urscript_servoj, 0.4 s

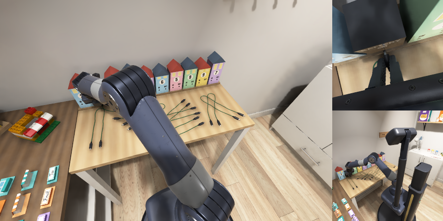R joints -32 51 57 -17 51 40, 645 305 50, 44 0 -90, 0 -100 0, 11. Torso joints 326. Base. Head -16 48. Camera 17 132 600, 64 -19 -74, -28 -96 0
servoj([-0.5574, 0.8896, 0.9947, -0.2983, 0.8874, 0.7023])
rq_move(230)
set_torso([0.326])
set_base([0.000, 0.000, 0.0000])
set_head([-0.2862, 0.8335])

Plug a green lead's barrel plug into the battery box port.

servoj([-0.5405, 0.9261, 0.9295, -0.2793, 0.9053, 0.6720])
rq_move(255)
set_base([0.000, 0.000, -0.0001])
